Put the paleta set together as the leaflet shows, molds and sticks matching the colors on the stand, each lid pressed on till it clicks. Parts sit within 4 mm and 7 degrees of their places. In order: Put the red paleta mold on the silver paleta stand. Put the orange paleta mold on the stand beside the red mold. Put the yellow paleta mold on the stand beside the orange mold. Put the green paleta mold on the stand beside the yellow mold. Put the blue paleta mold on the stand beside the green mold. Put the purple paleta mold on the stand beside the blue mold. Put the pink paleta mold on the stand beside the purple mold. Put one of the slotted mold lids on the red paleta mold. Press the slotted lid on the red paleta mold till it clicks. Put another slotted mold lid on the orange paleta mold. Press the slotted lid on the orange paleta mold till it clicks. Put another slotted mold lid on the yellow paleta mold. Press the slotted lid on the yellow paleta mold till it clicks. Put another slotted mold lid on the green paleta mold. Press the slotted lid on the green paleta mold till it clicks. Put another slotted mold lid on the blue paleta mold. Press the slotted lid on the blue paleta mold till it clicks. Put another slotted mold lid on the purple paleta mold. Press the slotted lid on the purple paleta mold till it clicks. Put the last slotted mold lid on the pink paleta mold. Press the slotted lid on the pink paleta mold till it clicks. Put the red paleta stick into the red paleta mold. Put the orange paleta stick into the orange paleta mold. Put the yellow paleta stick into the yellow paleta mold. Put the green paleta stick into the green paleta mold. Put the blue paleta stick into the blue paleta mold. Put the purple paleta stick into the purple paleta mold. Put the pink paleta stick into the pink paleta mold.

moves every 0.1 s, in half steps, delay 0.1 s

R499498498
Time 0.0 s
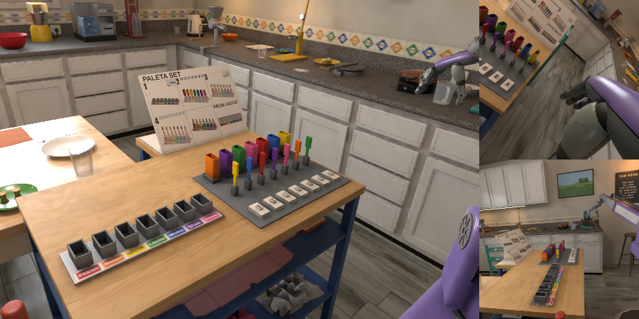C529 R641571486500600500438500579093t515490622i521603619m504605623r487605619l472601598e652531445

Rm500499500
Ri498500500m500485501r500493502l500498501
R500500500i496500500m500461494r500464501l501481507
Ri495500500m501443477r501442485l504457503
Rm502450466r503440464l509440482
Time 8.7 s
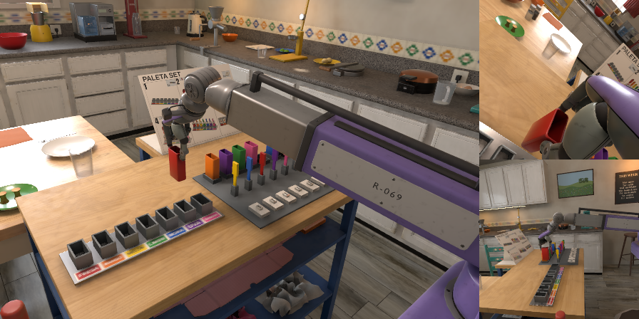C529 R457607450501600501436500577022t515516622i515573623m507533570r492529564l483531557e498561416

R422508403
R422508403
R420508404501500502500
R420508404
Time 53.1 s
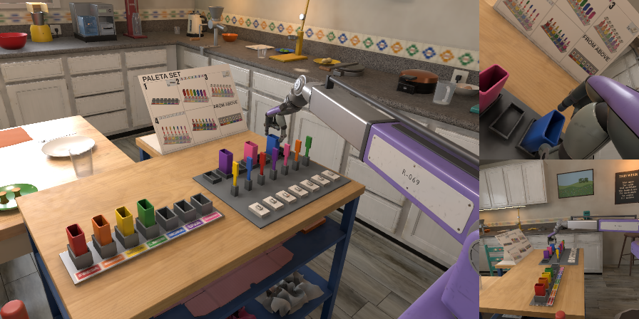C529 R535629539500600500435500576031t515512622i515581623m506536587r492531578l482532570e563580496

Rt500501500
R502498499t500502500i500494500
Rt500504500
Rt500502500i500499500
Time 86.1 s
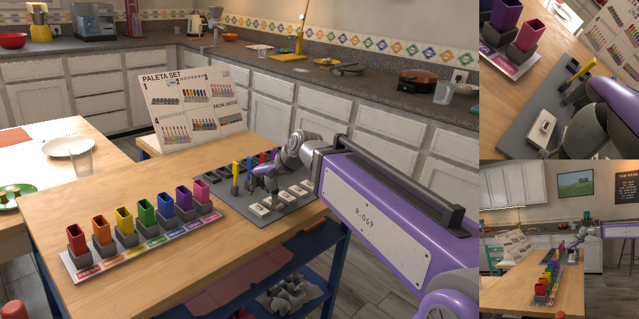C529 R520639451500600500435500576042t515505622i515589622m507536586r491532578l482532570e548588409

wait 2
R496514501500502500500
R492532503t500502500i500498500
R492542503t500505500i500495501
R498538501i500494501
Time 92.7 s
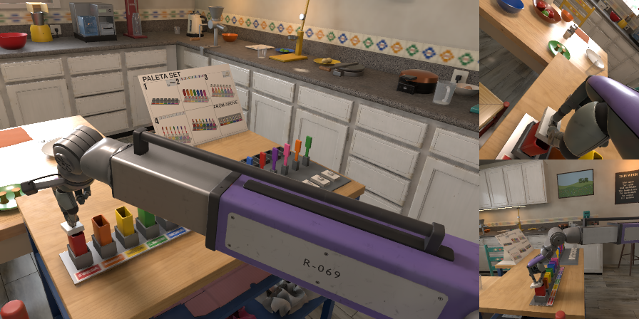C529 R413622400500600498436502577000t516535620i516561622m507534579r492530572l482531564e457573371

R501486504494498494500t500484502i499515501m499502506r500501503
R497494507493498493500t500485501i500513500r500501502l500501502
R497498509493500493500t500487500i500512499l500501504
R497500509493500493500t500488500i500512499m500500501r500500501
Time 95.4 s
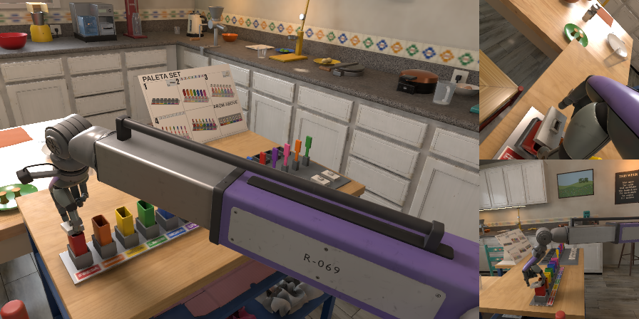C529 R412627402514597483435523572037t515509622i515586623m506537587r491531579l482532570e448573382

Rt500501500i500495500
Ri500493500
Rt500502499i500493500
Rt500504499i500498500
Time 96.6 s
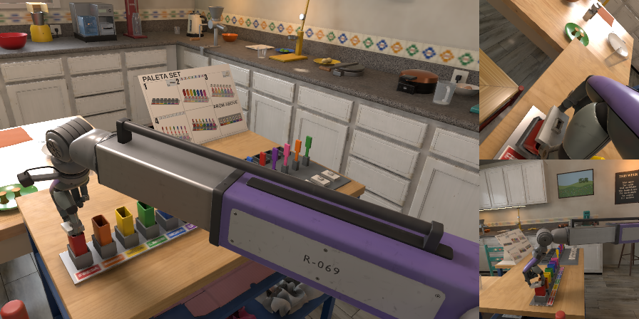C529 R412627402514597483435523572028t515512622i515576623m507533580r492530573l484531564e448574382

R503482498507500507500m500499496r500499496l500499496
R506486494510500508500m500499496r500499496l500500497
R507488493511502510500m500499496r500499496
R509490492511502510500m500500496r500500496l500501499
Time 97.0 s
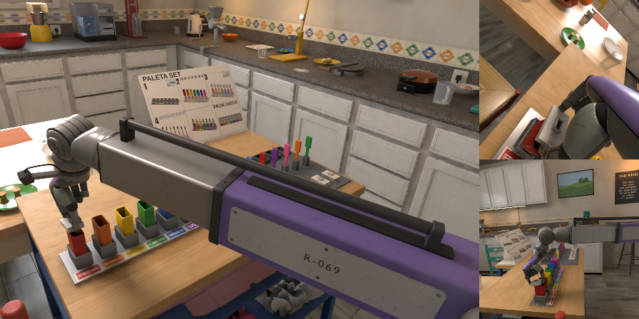C529 R412624402511599487434517573026t515513622i515577623m507532575r492529568l484530558e451572378

R509492492509502511500
R511496491509500511500
R511498491511500510500t501522495m500501498r500500497
R511498491510502508500
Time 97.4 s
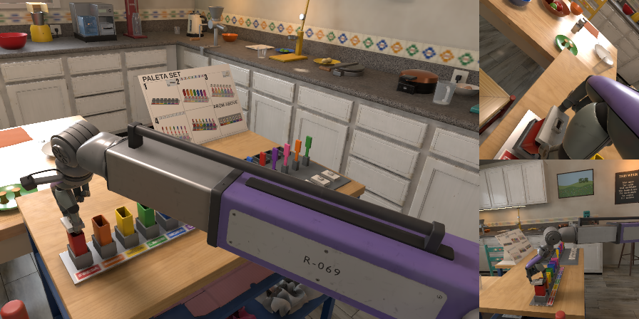C529 R413624401504600494434507575027t515513622i515577623m507532572r492529566l483531557e456574374

R509498492510502508500
R508500495
hold
R504498499501500502500
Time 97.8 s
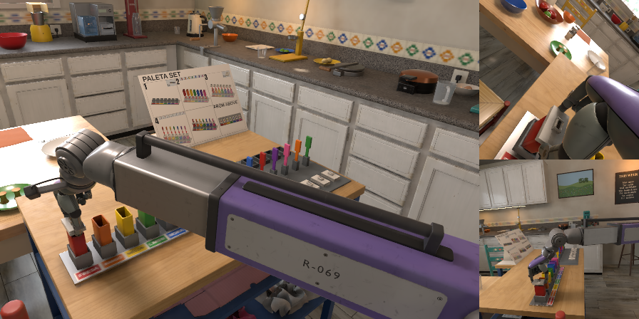C529 R414624399500600499434501576027t515513622i515577623m507533570r492528565l483531557e458575370

hold
hold
R501502502
R501508502498498501500
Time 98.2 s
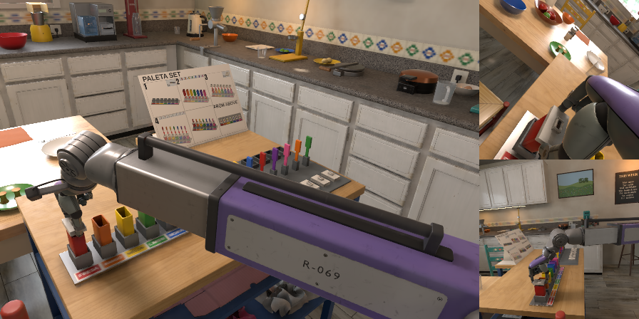C529 R414624399499600499434500576027t515513622i515577623m507533570r492528565l483531557e459575370

R501512502
R503512501
R503510501
R503510501
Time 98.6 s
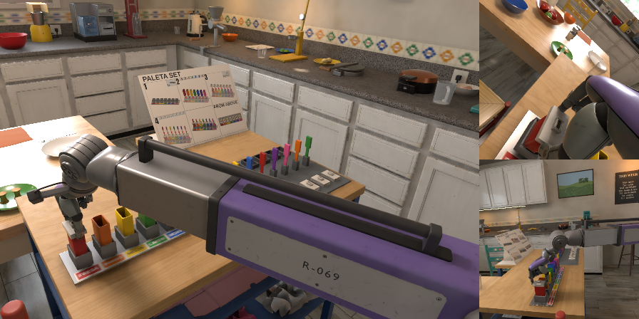C529 R414626399499600499434500575027t515513622i515577623m507533570r492528565l483531557e459577371

Rt500522496i503475496r500500498
hold
hold
Rt500511498i501488499r500500499l501500500
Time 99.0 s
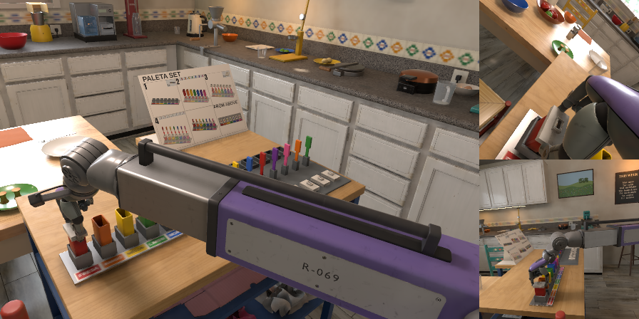C529 R414627399499600499434500575027t515513622i515577623m507533570r492528565l483531557e459578371

Rt501500500i499500500r500500501l501500500
Ri500501500r499500500l500500501
Rt500499500r499500500l500500501
Rt500499500i501500500r500500499
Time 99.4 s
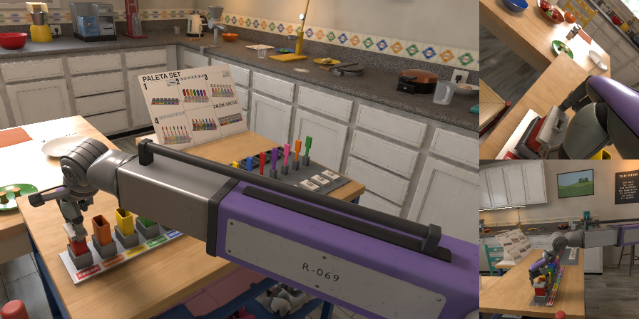C529 R414627399499600499434500575029t515512623i515579623m507533570r492528566l483531557e459578371

Rt500499500
Rt500495500i500505500m500500501r501500500
Rt500494499i500509499m500501508r500500503l500500502
Rt500496499i500507499m500502509r499502506l499500509
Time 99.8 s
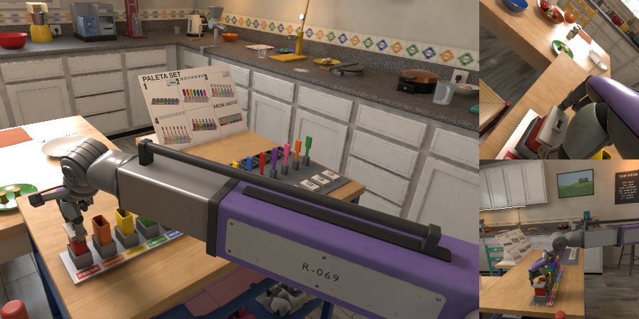C529 R414628400499600499434500575034t515508623i515582623m507533571r492528566l483531557e459578371

Rt500501500i500503500m500502509r499502507l499500506
R502488499t500503500m499502508r499501506l500501509
R502472499i500499500m499502507r500501503l500501506
R501460502r500501503l500501506
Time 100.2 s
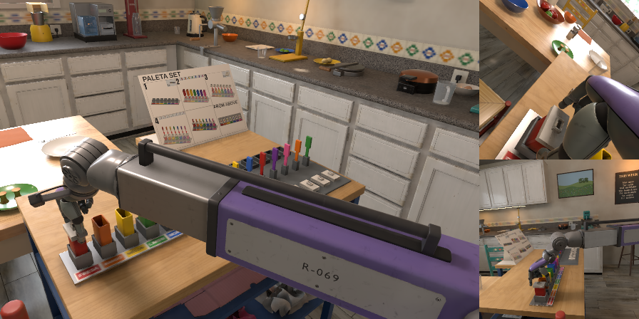C529 R414627400499600499434500575039t515507622i515587622m507535581r491530573l482531565e459578371

R497456509500502500500r500501503l500501502
R489466519502502499500m500500501l500501502
R480480528502504499500m500500501l500501502
R476496533
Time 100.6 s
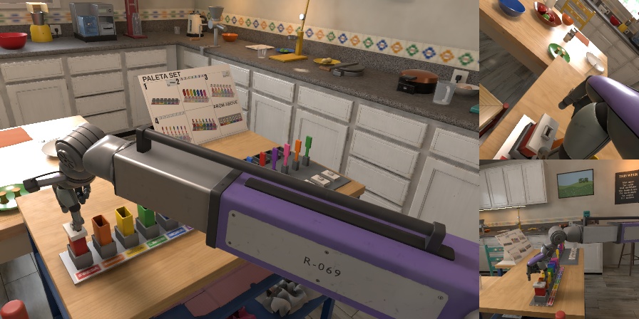C529 R413620401499600499434500575038t515508622i515586622m506536586r491531578l482532569e457572372

R476508530502502499500
R485516521502502499500
R494518509
R501518502
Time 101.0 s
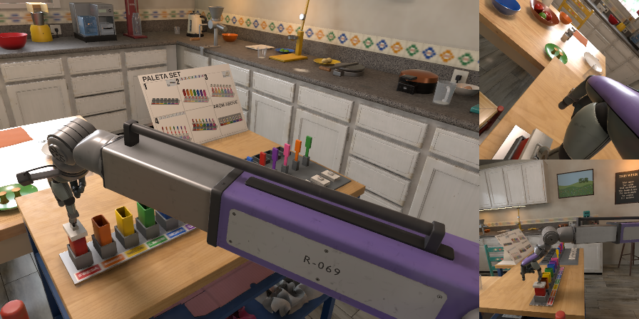C529 R408621407500600500436500577038t515508622i515586622m506536587r491531578l482532570e452573377

R503520501
R503522501
hold
hold
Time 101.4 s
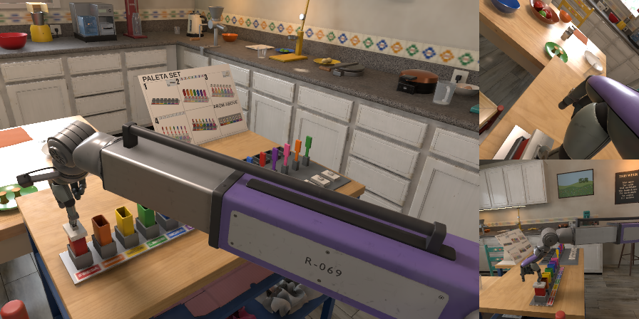C529 R408622407501600499436501577037t515509621i515586622m506536587r491531578l482532570e451574377

hold
R501494502
R507468503t500498501
R537454516t499498501
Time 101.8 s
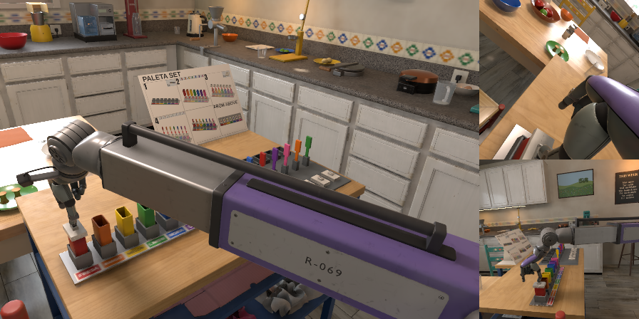C529 R408622407501600498436502577037t515509622i515586622m506536587r491531578l482532570e451572378

R576456529t500500501
R607476543t500498500i500503500
R615492549
R617502550
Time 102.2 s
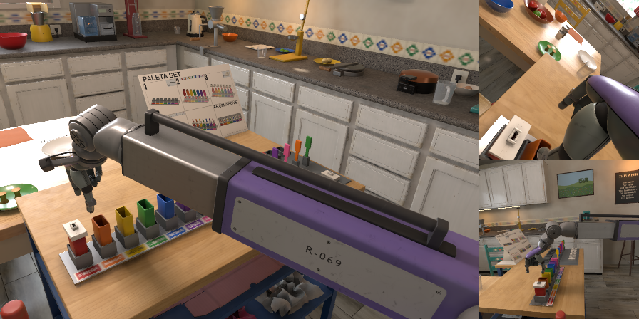C529 R422616413500600500436500577040t515507622i515588622m506536587r491531578l482532570e467568382

R618508549
R619510551
R618510549
R617510550
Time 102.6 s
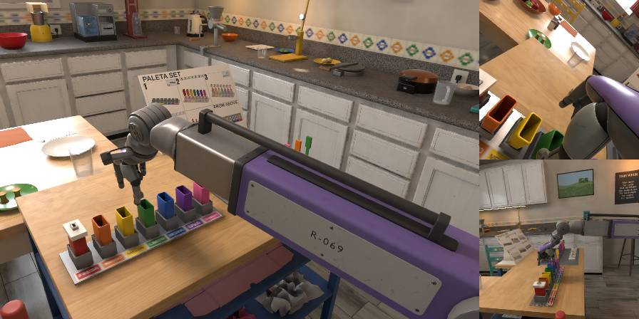C529 R445617423500600500436500577042t515506622i515589622m506536587r491531578l482532570e488570389

R618510549
R618512549
R618512549
R615512549
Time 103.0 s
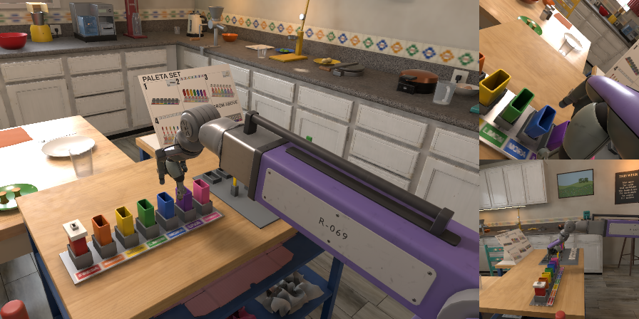C529 R464619431500600500436500577042t515506622i515589622m506536587r491531578l482532570e503572394

R617510550
R618510549
R619512551
R618514549
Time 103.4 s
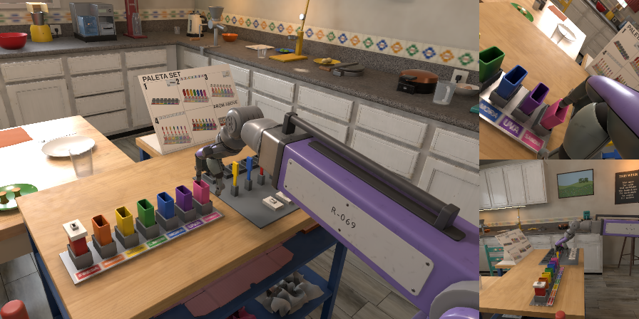C529 R486622441500600500436500577042t515506622i515589622m506536587r491531578l482532570e521574401

R615514549
R615518549
R613526548
R611540545
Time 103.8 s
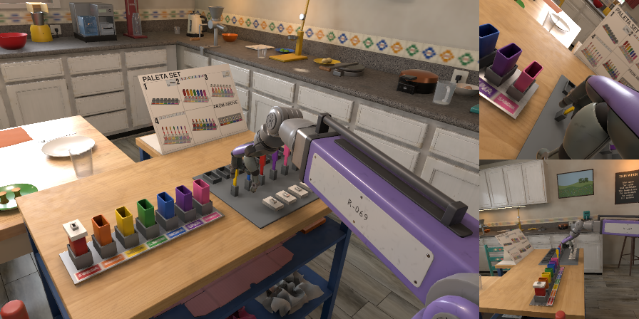C529 R511625452499600500436500577042t515506622i515589622m506536587r491531578l482532570e543578410

R601552541
R575558530
R544556519
R519538507
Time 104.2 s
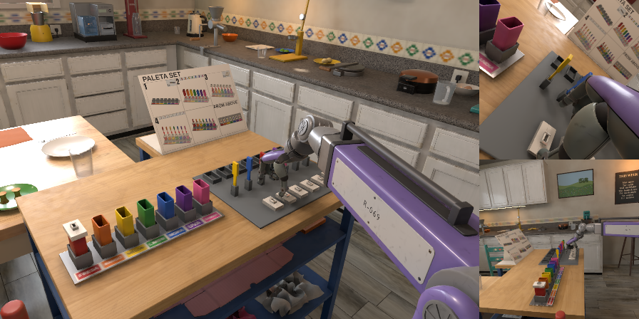C529 R528634459499600500436500577042t515506622i515589622m506536587r491531578l482532570e554584415

hold
R502502499
hold
hold
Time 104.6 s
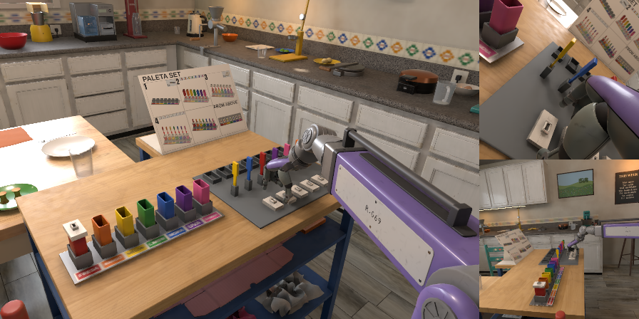C529 R530639459500600500436500577042t515506622i515589622m506536587r491531578l482532570e556588416

hold
hold
R499498498
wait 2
R500500500
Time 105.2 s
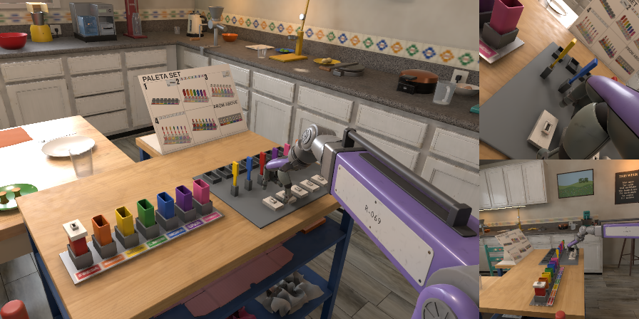C529 R530639459500600500436500577042t515506622i515589622m506536587r491531578l482532570e556588416

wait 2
R499516503
R496532505500498500500t500502500i500498500
R496542505t500505500i500495501
R499538503
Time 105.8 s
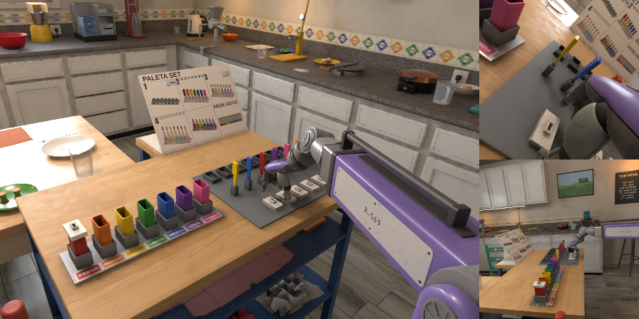C529 R529642460500600500436500577041t515506622i515589622m506536587r491531578l482532570e555590417

R502524499i499494501
R502510499t500501500
Ri500496500
Rt500501500i500498500
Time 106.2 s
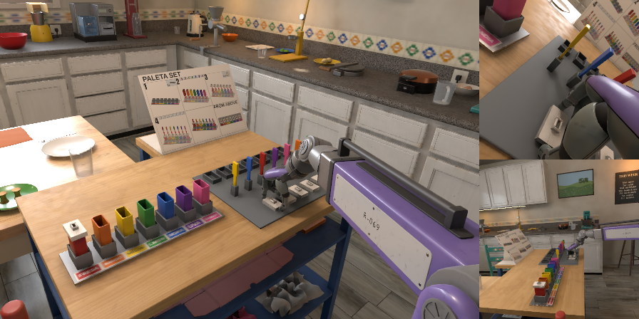C529 R529647460500600500435500576033t515511622i515582623m506536587r491531578l482532570e555594417

Rt500503500i500498500
Rt500504500i500496500
Rt500505500
Ri500497500r500500499
Rt501513498i501489499m500499497r500499496l501499497
Rt502521496i502481498m501498496l502499496
Rt502523496i502480498m501498496r500499496
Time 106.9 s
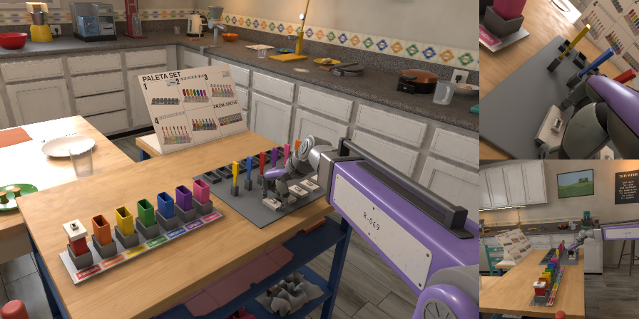C529 R529647460500600500435501576030t515512622i515578623m506536586r491531578l482532570e555594417

R499486498t502524495i502478497m500498496r500499496l502500496
R496458498m500498496r500499496l501499496
R482428490i502477497m500499496r500499496l501499496
R458414480m500499496r500499496l501499496
